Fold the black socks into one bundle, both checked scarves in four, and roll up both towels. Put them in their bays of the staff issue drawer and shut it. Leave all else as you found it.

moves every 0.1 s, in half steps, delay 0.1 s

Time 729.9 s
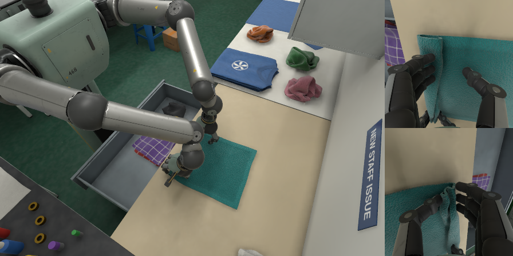C553 R477694340464591522420458542021t500480644i523520646m500519647r477518647e432595336 L506693376487599504587513453049t500534645i523467647m500467647r477467647e485585435

R503496496498500496500t500498500m500501500r500502500
R504496498498500496500t500497500m500502500r500503500
R502496499498500496500
R501496497498500496500t500497500i500501500m500503500r500503500
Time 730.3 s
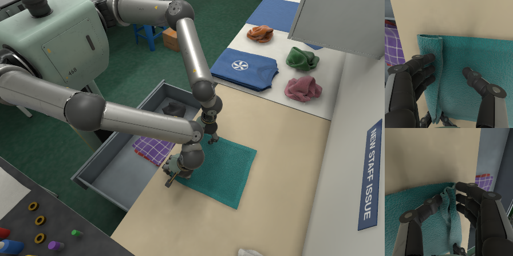C553 R478694339467592521418461543022t500479645i523520646m500519647r477519647e432594335 L506693376487599504587513453049t500534645i523467647m500467647r477467647e485585435

R503496496498500496500
R504496498498500496500t500498500i500502500m500502500r500502500
R504496498498500496500i500502500m500502500
R501498497497500495500t500498500i500502500r500501500
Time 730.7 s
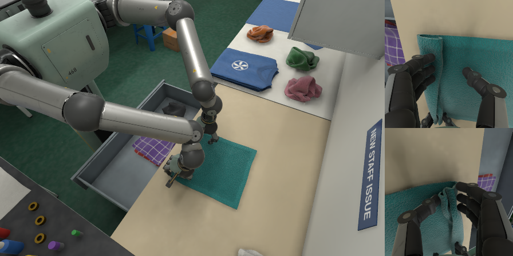C553 R479693339469593520418463543028t500476645i523521646m500522647r477522647e431594334 L506693376487599504587513453049t500534645i523467647m500467647r477467647e485585435

R501498497496502493500i500502500m500502500r500501500
R501498497496502493500r500501500 L498498501
R504496498496500493500t500498500i500502500m500502500r500502500
R504496498496500493500m500501500
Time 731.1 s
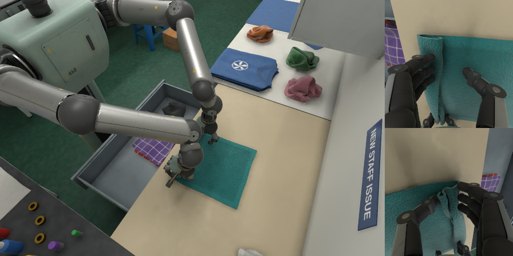C553 R481693338473595518416468544031t500475645i523524647m500524647r477523647e430592330 L506693376487599504587513453049t500534645i523467647m500467647r477467647e485585435

R502498499496500493500m500501500
R501498497496500493500t500499500i500501500m500501500r500501500
R503498496496500493500t500498500i500502500m500502500r500501500
R504496498496500493500r500501500
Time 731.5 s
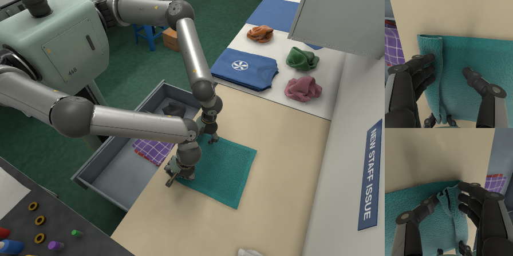C553 R482693337478596515415474545034t500473645i523525647m500525647r477525647e428591327 L506693376487599504587513453049t500534645i523467647m500467647r477467647e485586435

R504496498496500493500r500501500
R504498498497500495500m500501500r500501500
R504498498497500495500t500499500i500501500m500501500r500502500
R504498498497500495500t500499500m500501500
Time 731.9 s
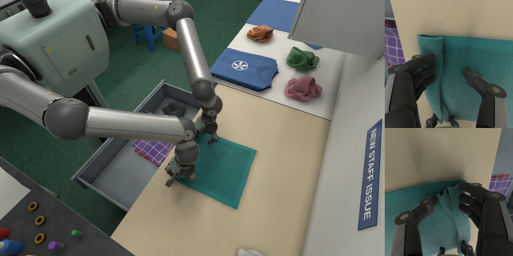C553 R483693336482598512414479546037t500472645i523527647m500527647r477526647e427589325 L506693376487599504587513453049t500534645i523467647m500467647r477467647e485586435

R504498498497500495500i500501500
Rt500499500
R497498499499500498500
hold
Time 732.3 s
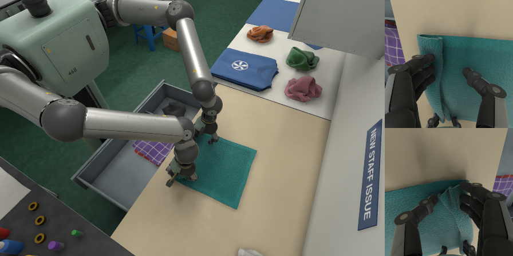C553 R485693336486598511413482546039t500471645i523527647m500527647r477528647e426589323 L506693376487599504587513453049t500534645i523467647m500467647r477467647e485586435

hold
R496494502501500502500t500499500i500502500m500502500r500501500 L496494502501500502500t500501500i500499500m500499500r500499500
R496490502502500504500 L495490503503500505500t500502500r500498500
R496488502502500504500t500497500i500503500m500503500r500503500 L495488503503500505500i500498500m500498500
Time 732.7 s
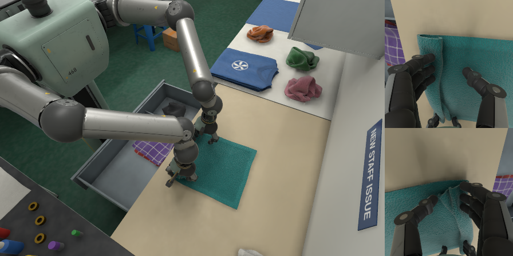C553 R485693335486598511413482546039t500471645i523528647m500528647r477528647e426589323 L506692376487599504587514453050t500534645i523467647m500467647r477467647e485585435

R496490502502500504500t500498500i500501500m500501500r500501500 L497488504503500505500
R498490501502500504500t500496500i500503500m500503500r500504500 L495488503503500505500t500502500i500498500m500498500r500498500
R496490502502500504500t500499500i500501500m500501500r500501500 L495490503503500505500
R496492505500500500500t500496500i500504500m500504500r500504500 L493494504t500503500i500497500m500497500r500497500
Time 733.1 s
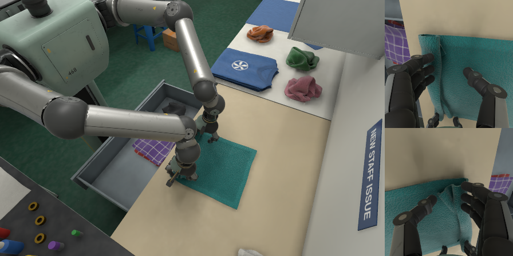C553 R484691336483598512414479546044t500468645i523530647m500530647r477530647e427588325 L505690377482598506587518453053t500536645i523465647m500466647r477466647e484585433

R496498509498500496500t500499500i500501500m500501500r500501500 L489498506499500498500t500502500i500499500m500499500r500499500
R496500509498500496500t500495500i500504500m500504500r500504500 L488500507498500496500t500504500i500496500m500496500r500496500
R496498509498500496500t500498500i500501500m500501500r500501500 L488498504498500496500t500502500i500499500m500499500r500499500
R498498508498500496500t500495500i500504500m500504500r500504500 L490500503498500496500t500504500i500496500m500495500r500496500
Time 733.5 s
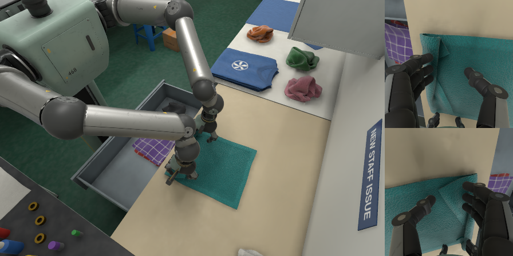C553 R484690337484598512413480546049t500466645i523533647m500533647r477533647e426588324 L503690377482598506586519453057t500538645i523463647m500464647r477463647e485584434

R498500508498500496500t500499500i500501500m500501500r500501500 L488500504498500496500t500502500i500499500m500499500r500499500
R498500508498500496500t500496500i500504500m500505500r500504500 L489500506t500505500i500495500m500495500r500495500
R498500508498500496500t500499500i500501500m500502500r500501500 L489500506499500498500t500502500i500498500m500499500r500499500
R498500508498500496500t500495500i500505500m500505500r500505500 L488500504498500496500t500504500i500495500m500496500r500496500
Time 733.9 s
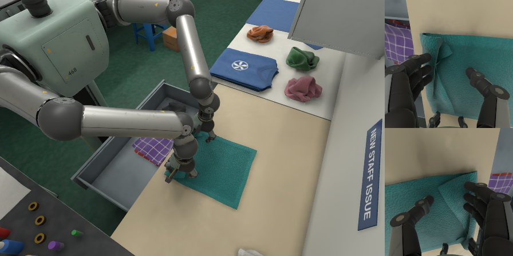C553 R484691338486598510413483546055t500463645i523535647m500535647r477535647e425587323 L502690378484599505587516453063t500541645i523461647m500460647r477461647e486584437

R495500507498500496500t500498500i500501500m500501500r500501500 L488500504t500501500i500499500m500499500r500499500
R496500509498502496500t500495500i500504500m500504500r500504500 L488500504499500498500t500505500i500496500m500495500r500495500
R498500508498500496500t500493500i500507500m500506500r500507500 L489502506498500496500t500502500i500499500m500498500r500498500
R496506505497500495500t500492500i500508500m500508500r500508500 L491506505497500495500t500503500i500497500m500497500r500497500
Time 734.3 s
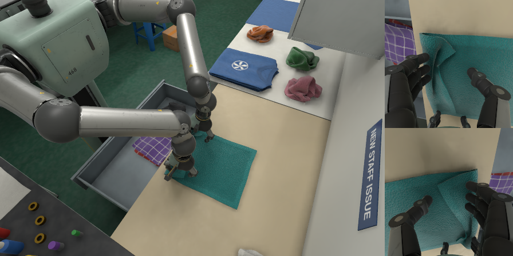C553 R484691340489599509413486547061t500460645i523538647m500539647r477538647e424587321 L500691379486599504587514453069t500544645i523457647m500457647r477458647e487583439

R496508502495500491500t500499500i500501500m500501500r500501500 L495508503495500491500i500499500m500499500r500499500
R496510502494500489500t500498500i500501500m500501500r500501500 L496510502494500489500i500499500
R496510502494500489500t500498500i500502500m500502500r500502500 L496510502494500489500t500501500
R496512502494500489500 L495512503494500489500t500499500
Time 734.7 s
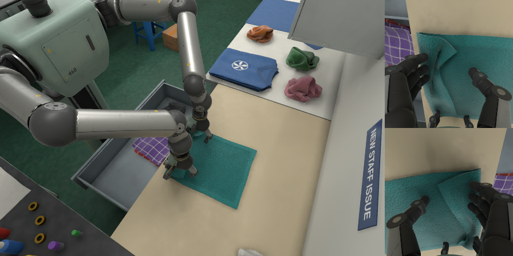C553 R484693340494600506412492547071t500455645i523543647m500543647r477543647e422587318 L499693379492600501588507453073t500546645i523455647m500455647r477455647e488583442

R498510501494500489500 L495512503494500489500
R496510502494500489500 L496512505493500488500i500501500m500501500r500501500
R496510502494500489500t500502500i500498500m500499500r500499500 L497510504494500489500t500498500i500502500
Ri500499500m500499500r500499500 L498506501496500493500i500501500
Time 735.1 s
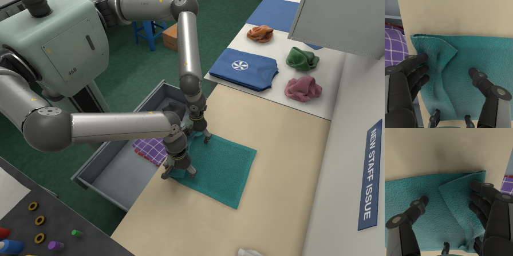C553 R484696341502600502412501547075t500453645i523546647m500546647r477546647e420587315 L498695379500600497588498453073t500546645i523456647m500455647r477455647e489584446

Rt500504500i500498500m500498500r500499500 L502506499t500496500i500502500m500502500r500502500
R500508500t500502500i500497500m500498500r500498500 L504506498498500496500t500497500i500503500m500503500r500503500
Rt500504500i500495500m500495500r500495500 L505506497t500495500i500505500m500505500r500505500
Rt500504500 L508506498t500495500
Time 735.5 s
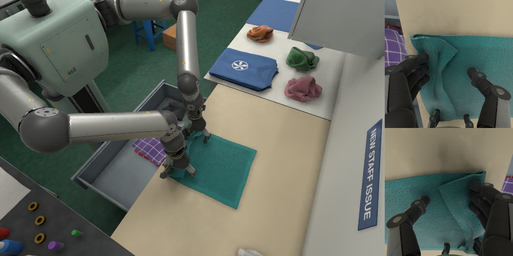C553 R483696341504600501412503547072t500456645i523545646m500545647r477545647e420587315 L498695379503600495588495453070t500543645i523456646m500456646r477456646e489584446

R502506499498502496500t500505500i500495501m500495500r500495500 L506506499497498495500t500495500i500505500m500505500r500505500
Rt500505500i500495501m500495500r500495500 L506504499t500495500i500505500m500505500r500505500
Rt500505500i500495500m500495500r500495500 L508506498497500495500t500495500m500505500r500505500
Rt500505500i500495500m500495500r500495500 L507506496t500496500i500505500m500505500r500505500
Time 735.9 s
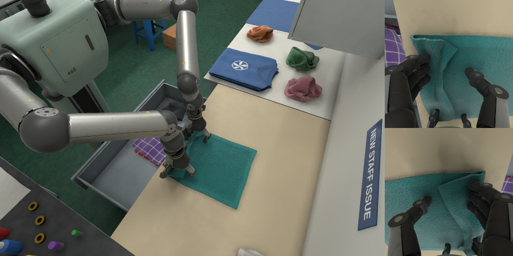C553 R483696341504600500412504548065t500460645i523543646m500542646r477542647e420587315 L499695379505600494588493453062t500538645i523460646m500458646r477458646e489584446

Rt500505500i500493500m500494500r500495500 L508504498499500494500t500495500i500505501m500507501r500507501
R501506497498500496500t500505500i500491500r500495500 L508506498t500496500m500510501r500510501
Rt500505500i500488500m500494500r500494500 L506506499497500495500t500495500i500506500m500506500r500511500
R503506496t500504500 L506506499496500493500t500496500i500505500m500505500r500505500
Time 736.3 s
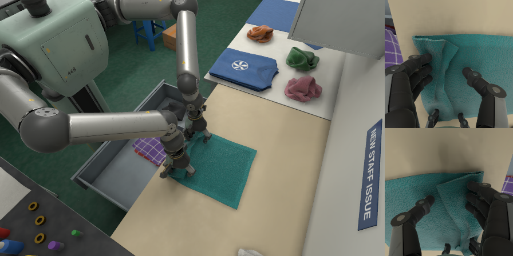C553 R483696341504600500412504548056t500465645i523540646m500539646r477538647e420587315 L500695378506600494588491453053t500534645i523463647m500463647r477463647e489584446

R503506496498500496500t500505500i500495500m500494500r500494500 L508506498t500495500i500506500m500505500r500505500
Ri500495500 L508506498496498493500t500496500m500505500r500505500
Rm500495500r500495500 Li500505500m500505500
Rt500502500m500495500r500495500 L504506500497500495500t500498500i500505500m500505500r500505500
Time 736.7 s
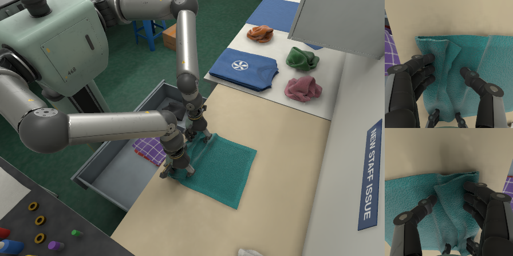C553 R484696341505600500412505548047t500470645i523534646m500534646r477534647e420587315 L501695378509599492588488454044t500529645i523467646m500467646r477467647e489584447

Ri500495500r500495500 Li500505500m500505500r500505500
Rm500495500r500495500 Lm500505500r500505500
Lt500499500i500500501m500500501r500501500
Ri500495500m500496500 Lt500496499i500501500m500501500r500501500
